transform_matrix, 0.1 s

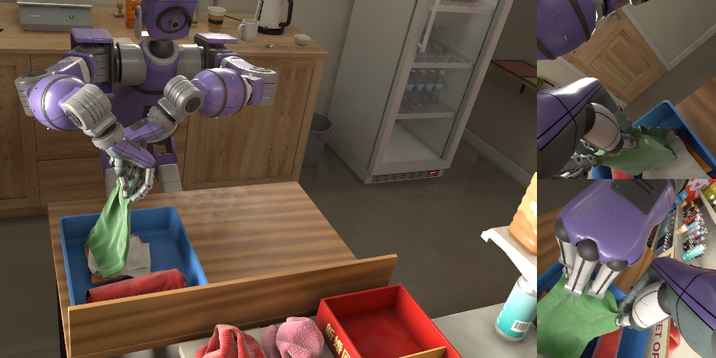R 630 -183 233, 12 -7 -99, 1 100 -7, 0, tips 15 36 126, 22 51 126, 4 51 127, -13 47 121. L 544 -180 231, 14 -11 -98, 1 99 -11, 0, tips 13 -36 125, 20 -49 125, 4 -50 126, -12 -47 122. Base. Camera 1634 -404 927, -75 41 -52, 39 91 16
right matrix: -0.992 0.006 0.123 0.630 -0.003 0.997 -0.072 -0.183 -0.124 -0.072 -0.990 0.233; gripper: 0.000; thumb: 0.015 0.036 0.126; index: 0.022 0.051 0.126; middle: 0.004 0.051 0.127; ring: -0.013 0.047 0.121
left matrix: -0.990 0.008 0.143 0.544 -0.008 0.994 -0.110 -0.180 -0.143 -0.110 -0.984 0.231; gripper: 0.000; thumb: 0.013 -0.036 0.125; index: 0.020 -0.049 0.125; middle: 0.004 -0.050 0.126; ring: -0.012 -0.047 0.122
base: 0.000 0.000 0.000

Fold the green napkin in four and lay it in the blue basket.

right matrix: -0.990 0.008 0.140 0.629 -0.006 0.996 -0.094 -0.199 -0.140 -0.094 -0.986 0.248; thumb: 0.017 0.058 0.118; index: 0.020 0.042 0.122; middle: 0.005 0.044 0.123; ring: -0.013 0.047 0.122
left matrix: -0.987 0.010 0.162 0.543 -0.013 0.990 -0.139 -0.195 -0.162 -0.140 -0.977 0.247; thumb: 0.017 -0.055 0.119; index: 0.020 -0.038 0.121; middle: 0.004 -0.045 0.123
